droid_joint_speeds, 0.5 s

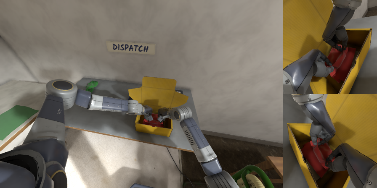R joints 21 31 -47 85 28 -68 0, 540 -45 73, -3 7 -100, 86 51 1, 0, tips 17 38 125, 20 52 126, 6 45 63, -10 43 56, -22 42 51. L joints 27 86 -120 86 54 -29 56, 537 43 72, -2 -5 -100, -86 51 -1, 0, tips 16 -43 124, 16 -58 125, 7 -45 63, -10 -43 56, -22 -42 51. Torso joints 620. Base. Head 10 42. Camera 117 15 688, 73 13 -67, 17 -98 0

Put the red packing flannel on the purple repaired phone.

[0.00, 0.01, -0.01, -0.06, 0.02, 0.04, -0.01, 1.00, 0.000, 0.000, 0.000, 0.000, 0.000, 0.000, 0.000, 0.000, 0.000, 0.000, 0.000, 0.000, 0.000, 0.000, 0.000, -0.03, -0.03, -0.03, -0.07, 0.03, 0.05, -0.03, 1.00, 0.000, 0.000, 0.000, 0.000, 0.000, 0.000, 0.000, 0.000, 0.000, 0.000, 0.000, 0.000, 0.000, 0.000, 0.000, 0.000, 0.000, 0.000, 0.000, 0.00, 0.00]
